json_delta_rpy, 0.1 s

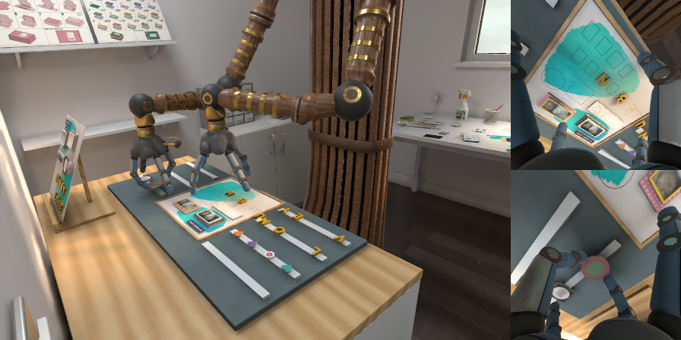R 699 -239 56, 0 0 -100, 100 1 0, 52, tips 0 -36 179, 134 0 167, 0 36 179, -134 0 167. L 543 -16 82, 0 0 -100, -100 0 0, 195, tips 0 107 180, 146 0 157, 0 -109 179, -146 0 158. Base. Camera 1046 874 505, -55 -75 -36, -79 60 -6

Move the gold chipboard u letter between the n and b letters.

{"right": {"position": {"x": -0.9, "y": 0.9, "z": 4.9}, "grip": 0.19}, "left": {"position": {"x": 0.1, "y": 5.9, "z": 0.0}, "grip": 0.89, "thumb": {"thumb_x": 0.0, "thumb_y": -3.6, "thumb_z": -0.2}, "middle": {"middle_x": 0.0, "middle_y": 5.8, "middle_z": 0.5}}}
